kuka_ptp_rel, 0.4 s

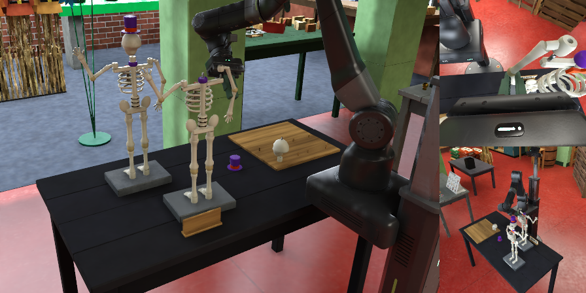R joints -29 37 72 33 107 29, 392 250 370, -72 19 -66, 10 98 18, 9. Torso joints 524. Base. Camera -625 1006 814, 73 -52 -44, -56 -83 3

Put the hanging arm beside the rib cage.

PTP_REL {A1 0.26, A2 0.30, A3 0.85, A4 0.77, A5 -1.89, A6 -2.28}
GRIP(0.0)
